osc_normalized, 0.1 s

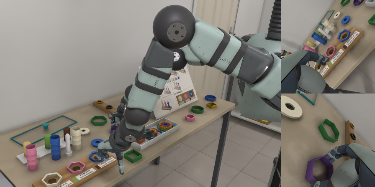R 616 -235 22, 0 1 -100, 64 -77 -1, 50, tips 13 8 104, 20 70 105, 6 70 105, -8 34 50. L 500 196 146, -1 -1 -100, -86 51 0, 81, tips 12 9 104, 20 -87 105, 5 -88 105, -8 -34 55. Base. Camera 279 875 681, 19 -91 -38, -97 -22 5

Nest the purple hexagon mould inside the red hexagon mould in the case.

[0.000, 0.000, 0.000, 0.000, 0.000, 0.000, 0.13, 0.000, 0.000, 0.000, 0.000, 0.000, 0.000, 0.000, 0.000, 0.000, 0.000, 0.000, 0.000, 0.000, 0.000, 0.000, 0.000, 0.000, 0.000, -1.00, 0.000, 0.000, 0.000, 0.000, 0.000, 0.000, 0.000, 0.000, 0.000, 0.000, 0.000, 0.000, 0.000, 0.000, 0.000]
